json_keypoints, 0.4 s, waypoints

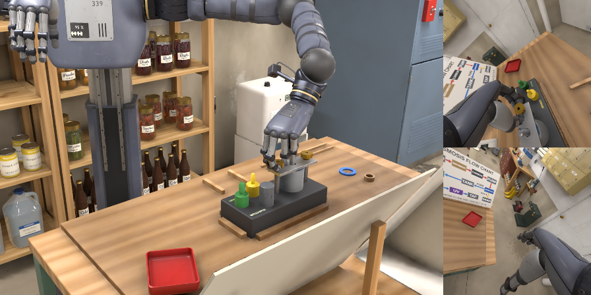R 507 -4 1224, 0 0 -100, 100 0 0, 96, tips 15 -12 123, 21 106 124, 4 106 125, -13 107 122, -28 104 102. L 518 460 979, -1 1 -100, -71 71 1, 17, tips 12 -31 124, 25 -63 126, 6 -62 125, -10 -40 62, -21 -39 56. Base. Camera 1510 294 1445, -92 4 -40, 4 100 0
{"right": {"points": [507.0, -4.1, 1344.1, 448.7, -4.1, 1224.2, 564.7, -4.2, 1224.0], "thumb": [15.0, -12.1, 123.1], "index": [21.1, 105.7, 124.2], "middle": [4.0, 106.3, 125.3], "ring": [-12.5, 106.7, 121.6], "little": [-28.1, 104.4, 102.2]}, "left": {"points": [519.4, 458.5, 1099.0, 505.4, 472.5, 979.2, 531.3, 446.6, 978.8], "thumb": [12.1, -31.2, 124.0], "index": [24.8, -63.5, 125.5], "middle": [6.3, -62.3, 125.3], "ring": [-9.9, -40.2, 61.9], "little": [-20.6, -39.2, 55.7]}, "base": [0.0, 0.0, 0.000]}

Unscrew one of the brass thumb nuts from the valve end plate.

{"right": {"points": [507.0, -4.9, 1344.1, 448.9, -4.9, 1224.2, 564.9, -4.9, 1224.0], "thumb": [14.9, -12.0, 123.1]}, "left": {"points": [517.8, 456.6, 1099.7, 506.7, 459.5, 979.7, 528.5, 455.0, 979.6], "thumb": [17.6, -50.5, 118.0], "index": [21.8, -51.5, 121.5], "middle": [5.4, -53.1, 122.0], "ring": [-9.7, -41.1, 57.1], "little": [-20.7, -40.2, 52.3]}}
